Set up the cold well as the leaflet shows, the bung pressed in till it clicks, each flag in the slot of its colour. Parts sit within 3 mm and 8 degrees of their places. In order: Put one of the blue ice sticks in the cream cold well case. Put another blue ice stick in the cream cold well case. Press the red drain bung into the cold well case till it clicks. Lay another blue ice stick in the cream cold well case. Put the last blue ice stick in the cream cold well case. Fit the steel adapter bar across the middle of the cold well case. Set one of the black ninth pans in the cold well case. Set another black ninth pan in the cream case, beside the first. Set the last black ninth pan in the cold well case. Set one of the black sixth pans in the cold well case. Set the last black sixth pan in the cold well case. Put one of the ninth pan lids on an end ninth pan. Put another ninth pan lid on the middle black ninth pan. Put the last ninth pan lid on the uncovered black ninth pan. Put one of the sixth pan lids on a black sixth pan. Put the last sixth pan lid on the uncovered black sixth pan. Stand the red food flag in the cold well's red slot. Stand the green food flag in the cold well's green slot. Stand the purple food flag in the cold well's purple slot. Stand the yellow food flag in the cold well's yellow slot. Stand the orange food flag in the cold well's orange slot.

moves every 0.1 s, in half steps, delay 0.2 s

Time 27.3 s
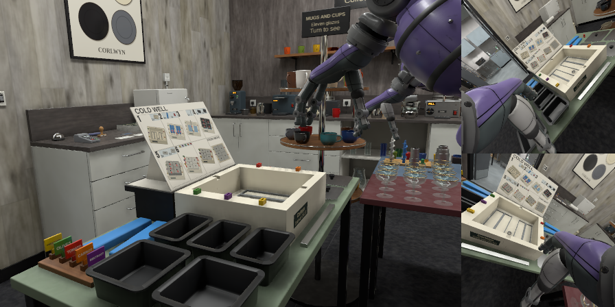C511 R604536494500600500431500573096t515488623i521606624m504606625r487607622e666494537 L544516406500600500569500427096t515512623i521394624m504394625r487393622e595519347

hold
Lm500502500
Li498500500m500519499r500511501
Li496500500m500544485r500542494
Li495500500m502554462r502563467
Lm502540457r503550448
Li498500500m502517470r502522457
Lr501503478
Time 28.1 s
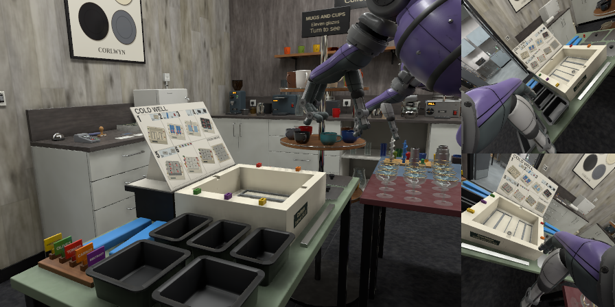C511 R604536494500600500431500573096t515488623i521606624m504606625r487607622e666494537 L544516406500600500569500427073t515512623i516395624m505452590r489457590e595519347

Lm500501494r500500492
Lm500500495r500499496
Rm500498500
Ri498500500m500481499r500489501
Ri496500500m500456485r500458494
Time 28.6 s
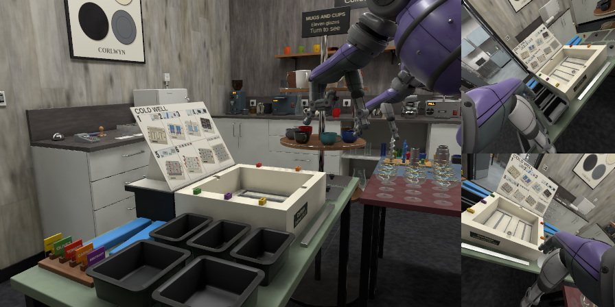C511 R604536494500600500431500573096t515488623i521606624m504606625r487607622e666494537 L544516406500600500569500427072t515512623i515394624m506457574r490460566e595519347

Ri495500500m502445462r502437467
Rm502460457r503451448
Ri498500500m502484470r502479458
Rm501496488r501497480
Rm500499494r500499493
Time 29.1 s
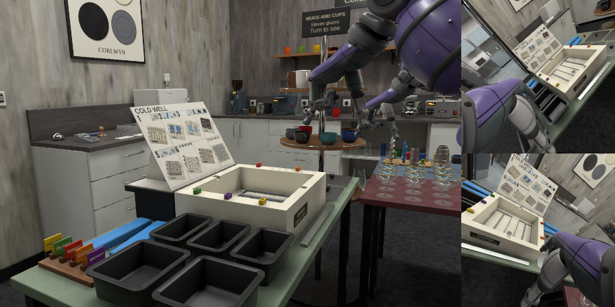C511 R604536494500600500431500573071t515488623i516604624m506544581r490540575e666494537 L544516406500600500569500427072t515512623i515394624m506457574r490460566e595519347

Rm500500495r500500495
B503500502
B511502506
B523503512
B534505519
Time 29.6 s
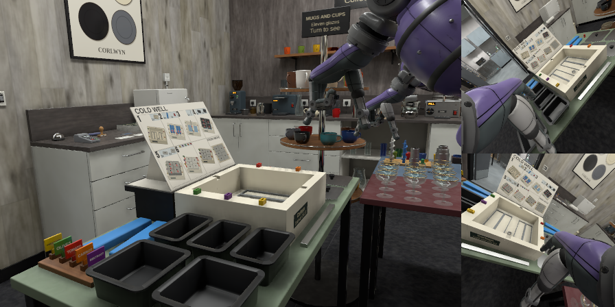C511 R603535494500600500431500572072t515488623i515605624m506544574r490540566e663494538 L544516405500600500569500428072t515512623i515394624m506457574r490460566e594519348

B545507525
B552508529
B559509532
B562510534
B564510536
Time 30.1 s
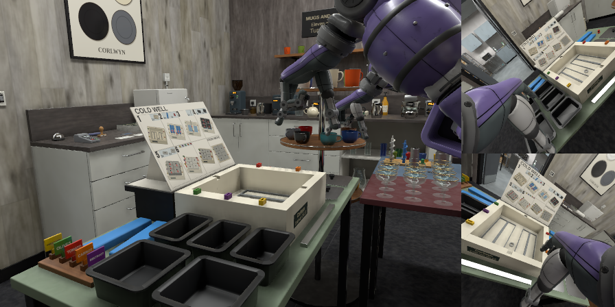C511 R577536501500600500424500565072t515488623i515606624m506544574r490540566e633493550 L527516407500600500576500435072t515512623i515394624m506457574r490460566e582519354

B566511537
B564511536
B559510533
B554508530
B546507526
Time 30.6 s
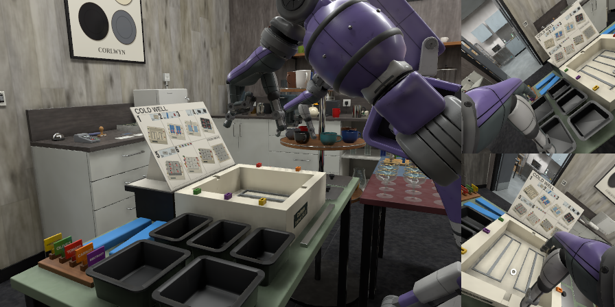C511 R536536506500600500416500554072t515488623i515606624m506544574r490540566e590494562 L500516406500600500584500446072t515512623i515394624m506457574r490460566e565519361

B539506522
B528504515
B517502509
hold
hold
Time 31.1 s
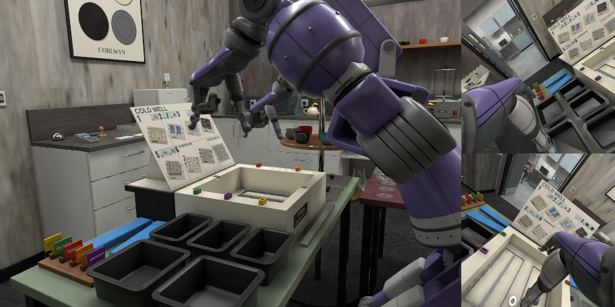C511 R519536507501600500413501549072t515488623i515606624m506544574r490540566e566494566 L489517404500600500587500451072t515512623i515394624m506457574r490460566e555519364

hold
hold
hold
hold
hold
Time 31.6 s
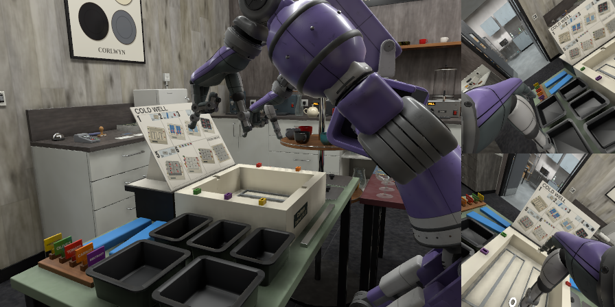C511 R520536507500600500413500548072t515488623i515606624m506544574r490540566e566494566 L490516404500600500587500451072t515512623i515394624m506457574r490460566e556519364

hold
hold
L498502499
L497504498503498499500
L495508497
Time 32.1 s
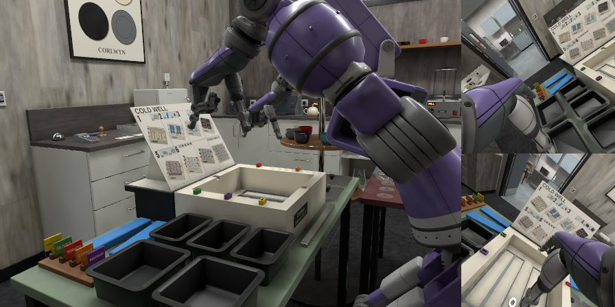C511 R520536507500600500413500548072t515488623i515606624m506544574r490540566e566494566 L490516404500600500587500451072t515512623i515394624m506457574r490460566e556519364

L492510498504498498500e497508501
Re500500500 L490514497505496499500e495514501
L489516496505496499500e498514503
L486518496507496497500e499512502
L483524497509494496500e498516503
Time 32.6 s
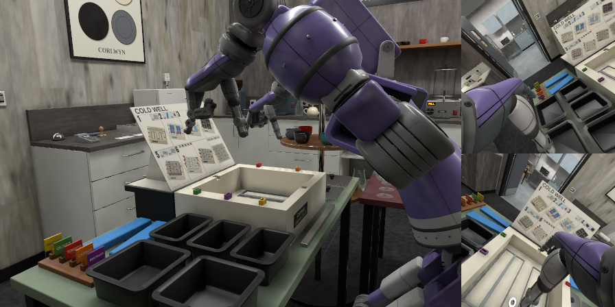C511 R520536507500600500413500548072t515488623i515606624m506544574r490540566e566493566 L488519403501600504589501454072t515512623i515394624m506457574r490460566e556521364

L480526498509494496500e495524504
L480528498509494496500e492522505
L479532499509494496500e495522504
L477536503512494496500e498524503
L474538505512494496500e494526506
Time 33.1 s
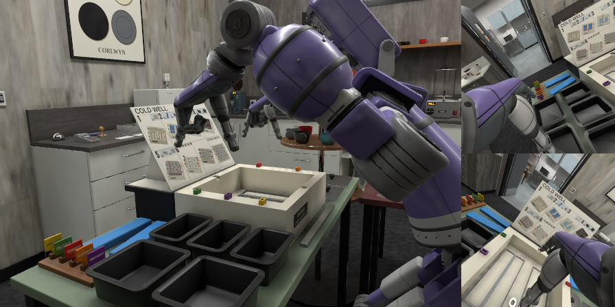C511 R520536507500600500413500548072t515488623i515606624m506544574r490540566e566494566 L482527403505599514591501459072t515512623i515394624m506457574r490460566e554527365

L473542507510494494500e490530508
L471542513510494494500e487530511
L471546518512496496500e483530513
L468548523512496496500e482532515
L466550529511496493500e478530517
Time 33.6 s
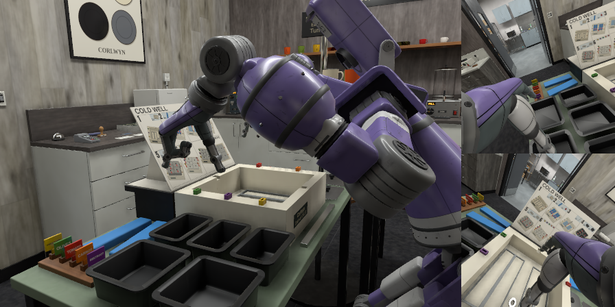C511 R520536507500600500413500548072t515488623i515606624m506544574r490540566e566493566 L475538406509597524593501463072t515512623i515394624m506457574r490460566e551534367

L465548535510498494500e477528519
L465548540510500494500e473528521
L466546545509500496500e472528523
L466546552508500495500e471524525
L468542558505502496500e467520527
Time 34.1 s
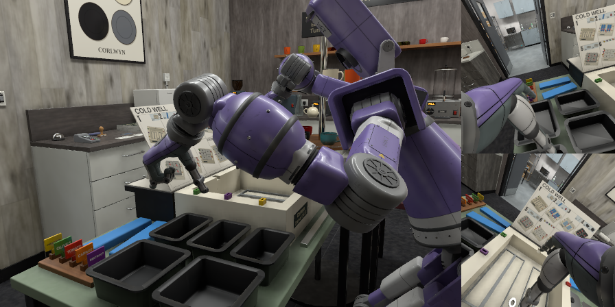C511 R520536507500600500413500548072t515488623i515606624m506544574r490540566e566494566 L466551416514593533594498465072t515512623i515394624m506457574r490460566e544541373

L466540561504502498500e465520531
L468538565504504498500e464518532
L469534568503504499500e464512532
L470530570500506500500
L471526569499506502500
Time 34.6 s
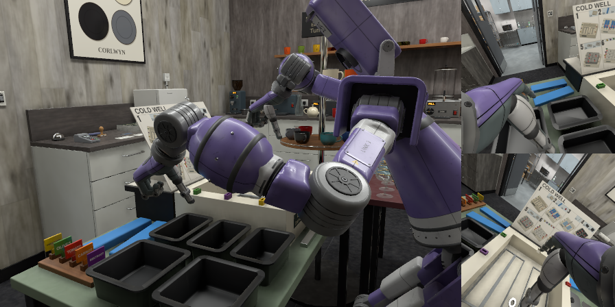C511 R520536507500600500413500548072t515488623i515606624m506544574r490540566e566493566 L457562435519592536592496461072t515512623i515394624m506457574r490460566e534545380

L473522568496506502500e464500532
L474518566495506504500e465492531
L476514563494506506500e466486529
L477510558494504506500e469484528
L477508554491504507500e469480528
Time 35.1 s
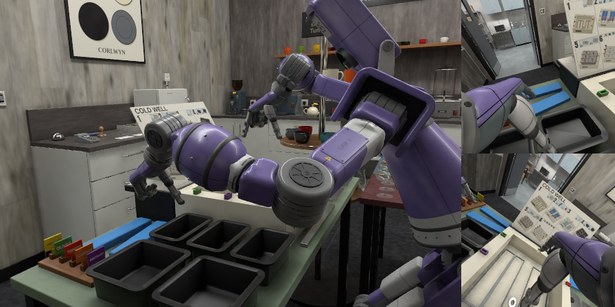C511 R520536507500600500413500548072t515488623i515606624m506544574r490540566e566493566 L450567452519594530590496456072t515512623i515394624m506457574r490460566e524544389

L477504547490504508500e471478525
L478502541490504508500e475476522
L480498537489504510500e476472521
L479494532489504510500e479472520
L478496524489502510500e482474519
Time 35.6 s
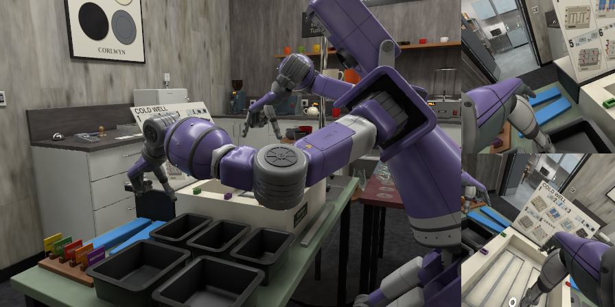C511 R520536507500600500413500548072t515488623i515606624m506544574r490540566e566493566 L444568463514597521588498453072t515512623i515394624m506457574r490460566e516538396

L479494520489502510500e483474518
L482492515489502510500e485472514
L482492510489502510500e488474512
L481488508489500510500e491476511
L483490506490500508500e491478511
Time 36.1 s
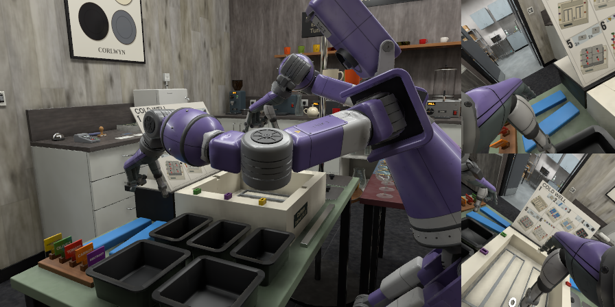C511 R520536507500600500413500548072t515488623i515606624m506544574r490540566e566493566 L438566467505599510587501451072t515512623i515394624m506457574r490460566e512530401

L485490502493500508500e493480508
L487492502493500508500e494482506
L488494500494500506500e494482506
L491494499495500504500
L494494499497500505500
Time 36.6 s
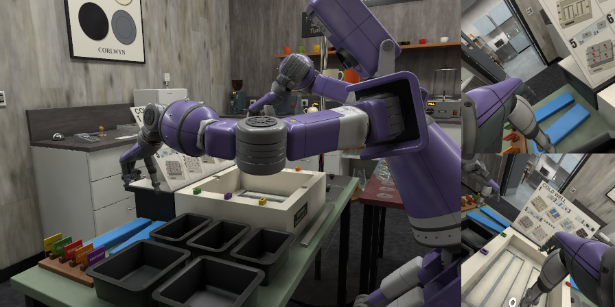C511 R520536507500600500413500548072t515488623i515606624m506544574r490540566e566494566 L434564468499600504587503451072t515512623i515394624m506457574r490460566e510525403

L496496500
hold
hold
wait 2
R501504498497500498500
R503510495490502494500e503504507
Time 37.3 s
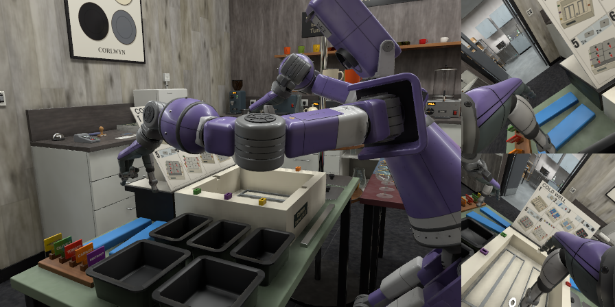C511 R520536507500600500413500548072t515488623i515606624m506544574r490540566e566494566 L433563467497600502587504451072t515512623i515394624m506457574r490460566e510525404

R508516491482506491500e506506513
R511520486472508488500e510506515
R515526479462510482500e513512522
R520526475453516477500e514522527
R521520468446520473500e518522532
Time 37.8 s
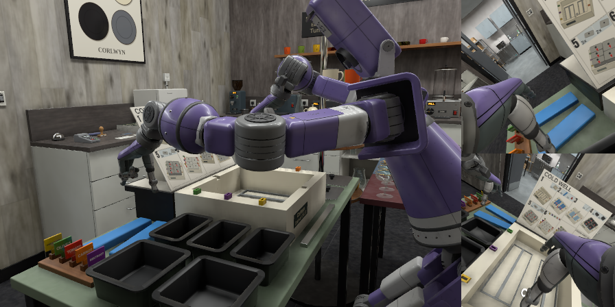C511 R523541502511596475418523552072t515488623i515606624m506544574r490540566e568496570 L433563467497600502587504451072t515512623i515394624m506457574r490460566e510525404

R522514464437526469500e523524535
R519502460428536464500e525530536
R513486459421544460500e532530540
R501468463415550456500e534532541
R484450476409558450500e540538542
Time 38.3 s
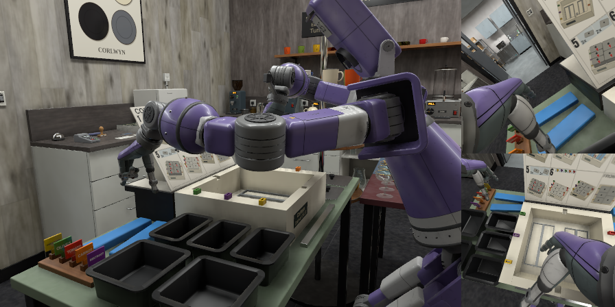C511 R528541490520562424445571544072t515488623i515606624m506544574r490540566e574502579 L433563467497600502587504451072t515512623i515394624m506457574r490460566e510524404

R463436496405568445500e546540544
R442426523403576440500e550538541
R418424558399582435500e554538539
R400434601395588430500e559538538
R391460644395592430500e563540535
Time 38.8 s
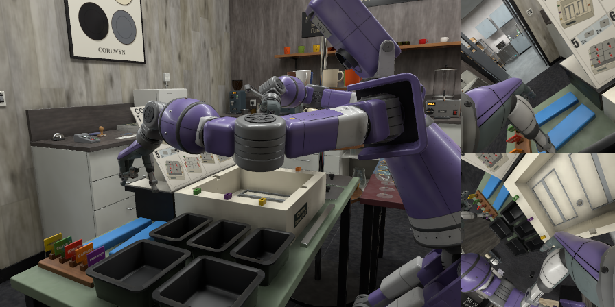C511 R511518495461474412508595469072t515488623i515606624m506544574r490540566e586512589 L433563467497600502587504451072t515512623i515394624m506457574r490460566e510524403

R391490686391598428500e565538532
R407528722392600426500
R436568748392602426500
R473604759395604430500
R515626756396606436500e572526515
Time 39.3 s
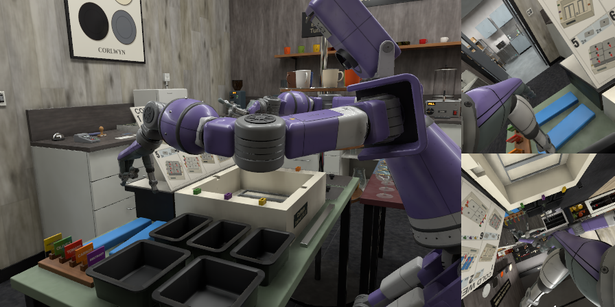C511 R485525554402486513485521403072t515488623i515606624m506544574r490540566e603521597 L433563467497600502587504451072t515512623i515394624m506457574r490460566e510525404

R554608730401602448500e570520512
R579574703404596461500
R597540670409590473500
R606522635414582481500
R610520605420576485500
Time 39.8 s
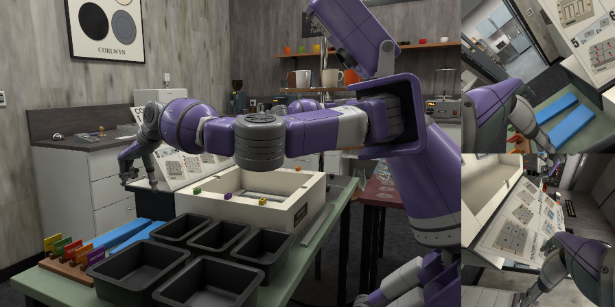C511 R501548607443554562418473449072t515488623i515606624m506544574r490540566e621524601 L433563467497600502587504451072t515512623i515394624m506457574r490460566e510525404

R612520578427570486500e555498498
R605516554434562486500
R596512534442552488500
R588508520448546490500
R577506508454538491500
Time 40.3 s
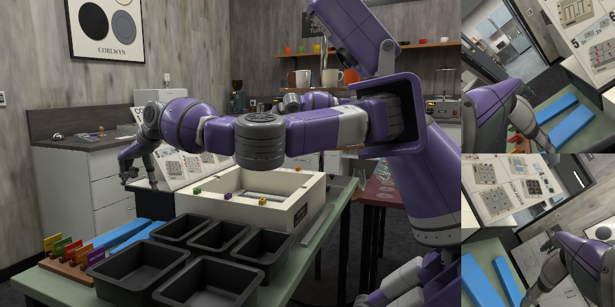C511 R534555625487595529407478529072t515488623i515606624m506544574r490540566e636522600 L433563467497600502587504451072t515512623i515394624m506457574r490460566e510524404

R562502502463532492500
R547500500472524493500
R534498497480518495500
R520498498488510497500
R510498499492506498500
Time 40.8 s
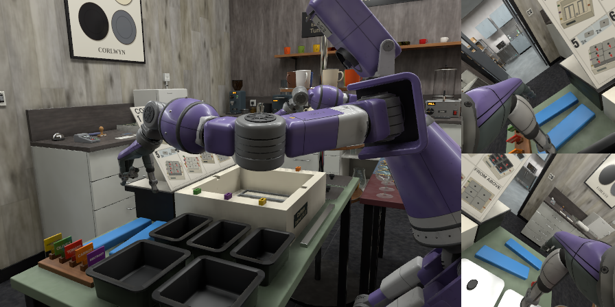C511 R547556625496600505416494554072t515488623i515606624m506544574r490540566e643520599 L433563467497600502587504451072t515512623i515394624m506457574r490460566e510524404

R503500499
R500500500500500500500
hold
hold
R484514507t500505501i500495501 L491514504t500495501i500505501
R466530517t500511502i500489502 L479528511t500489502i500511502
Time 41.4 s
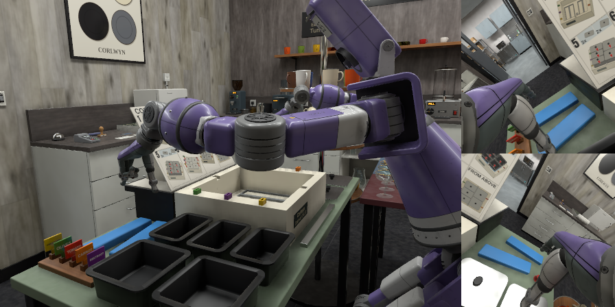C511 R549555624497600502417496556072t515488623i515606624m506544574r490540566e644519599 L433563467497600502587504451072t515512623i515394624m506457574r490460566e510524404

R447548531t500512501i500491501 L467548520498500499500t500488501i500509501
R434560540t500505500i500494500 L457560525t500495500i500506500
R426566542t500503500i500495500 L450570529t500497500i500505500
R423570543t500503500 L450570529t500497500
R422570544t500519501i500482501m500500498r500500498 L453568528t500481501i500518501m500500498r500500498
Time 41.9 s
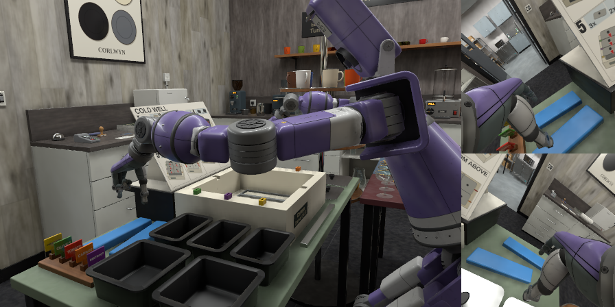C511 R532570633497600501417497556053t515500625i515592625m506544574r490540566e629525601 L422578473498600502587503451053t515500625i515408625m506457574r490460566e506529415

R422570544t500501500i500499500m500500501r500501500 L455562524t500499500i500501500m500500501r500501500
R426566542t500511500i500489500m500500499r500500499 L465546519499498502500t500489500i500511500m500500499r500500499
R433562539504500500500t500493499i500508499m500500501r500500501 L478530513t500507499i500492499m500500501r500500501
R447548531 L489514507
R463532522 L496506502
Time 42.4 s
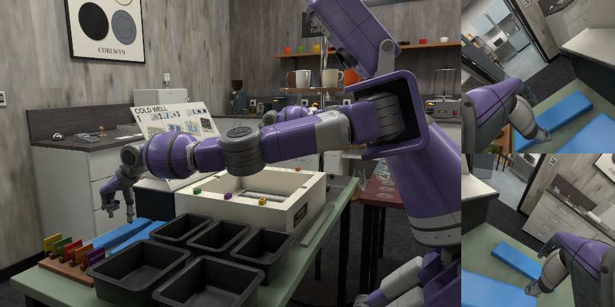C511 R513587644498600501417497556041t515508625i515585626m506544574r490540566e602533596 L414590478498600501587503451041t515492625i515415626m506457574r490460565e503534435

R481514512502500501500
L500500500
hold
hold
R500516500t500503500i500497500
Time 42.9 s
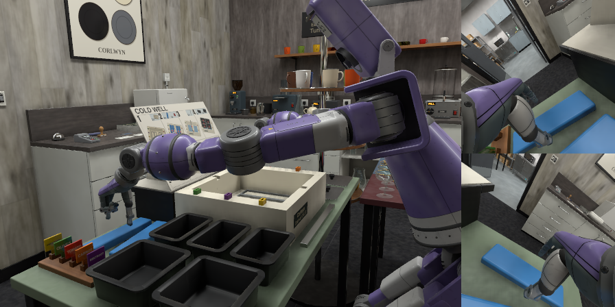C511 R510590646497600502417497555049t515503624i515590625m506544574r490540566e592535591 L413590478497600501587503451049t515497624i515410625m506457574r490460566e503534437

R499532502t500505500i500494500
R497540501
R497538501t500505500i500494500
R500530500t500504500i500495500
R500520500t500504500i500495500
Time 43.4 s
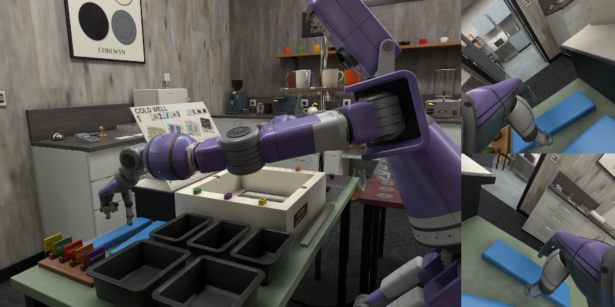C511 R509598647497600502417497556040t515508624i515584625m506544574r490540566e589538589 L413590478497600501587503451049t515497624i515410625m506457574r490460566e503534437

R502510501t500504500i500495500
R500504500t500504500i500495500
Rt500504500i500495500
Rt500504500i500499500
Rt500502500i500498500
